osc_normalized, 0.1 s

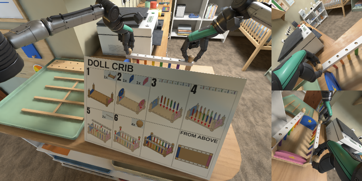R 693 -114 155, -2 1 -100, 31 95 0, 20, tips 14 28 124, 24 62 125, 6 65 125, -10 43 56, -22 42 51. L 726 176 158, 1 0 -100, -99 15 -1, 19, tips 17 -30 124, 25 -64 125, 6 -63 124, -10 -43 56, -22 -42 51. Base. Head 11 34. Camera 171 18 454, 68 16 -71, 19 -98 -4

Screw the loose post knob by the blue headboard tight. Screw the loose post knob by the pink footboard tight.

[0.000, 0.000, 0.000, 0.000, 0.000, 0.000, 0.89, 0.000, 0.000, 0.000, 0.000, 0.000, 0.000, 0.000, 0.000, 0.000, 0.000, 0.000, 0.000, 0.000, 0.000, 0.000, 0.003, 0.004, -0.001, -0.010, -0.012, -0.190, 0.92, -0.001, 0.030, 0.013, -0.003, -0.013, 0.006, 0.000, -0.018, 0.006, 0.000, 0.000, 0.000, 0.000, 0.000, 0.000, 0.000, 0.000, 0.000, 0.000, 0.000]
